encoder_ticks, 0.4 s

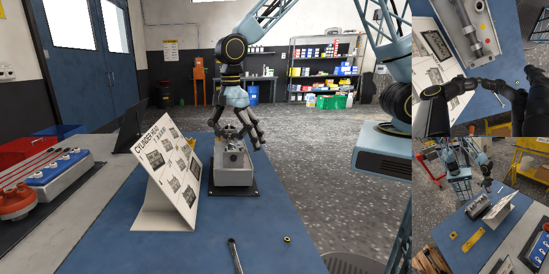R joints -19 22 24 112 -12 48 -141, 513 371 222, 0 0 -100, -98 -18 0, 6, tips 0 -17 158, 30 100 173, 0 12 160, -30 100 173. Torso joints 549. Base. Camera 149 944 465, 60 -73 -33, -78 -62 -3
1827,2301,2321,3324,1914,2592,449,6,0,-17,158,30,100,173,0,12,160,-30,100,173,549,0,0,2048

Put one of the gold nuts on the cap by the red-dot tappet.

1874,2339,2356,3319,1865,2572,243,0,0,-15,157,30,101,173,0,8,158,-30,100,174,549,0,0,2048
